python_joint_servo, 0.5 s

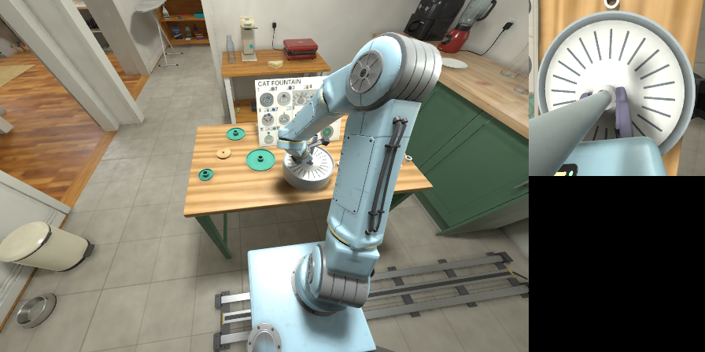R joints 18 29 29 127 -88 61 -54, 477 -73 942, 14 -56 -82, -97 -26 1, 36. Torso joints 511. Base. Camera 14 175 1490, 60 -7 -80, -12 -99 0
arm.servo_j([0.321, 0.501, 0.511, 2.225, -1.544, 1.058, -0.944])
arm.gripper.move(0.036)
torso.move(0.511)
base.move(0.000, 0.000, 0.000)

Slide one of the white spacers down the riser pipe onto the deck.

arm.servo_j([0.398, 0.344, 0.585, 2.168, -1.368, 1.126, -1.217])
